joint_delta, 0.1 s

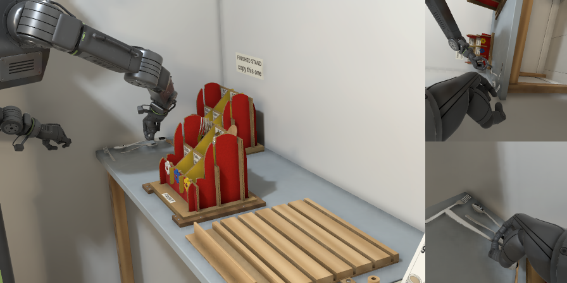R joints 61 11 -97 52 109 -36 -46, 532 29 19, -13 4 -99, 33 94 0, 0, tips 15 32 90, 16 44 92, 6 38 53, -8 36 47, -19 36 43. L joints -49 13 -15 127 -36 -25 -7, 273 171 36, 47 39 -79, -76 64 -14, 6, tips 14 -26 91, 15 -53 92, 5 -36 62, -8 -34 55, -18 -33 50. Torso joints 825. Base. Camera -601 -1499 612, 65 69 -31, 71 -70 -6

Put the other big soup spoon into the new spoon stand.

R542564443641416569581500t501508496i501493496m500500500r500500500l500500500 L499499500500499501500501t500500500i500500500m500500499r500500499l500500500 B500500500
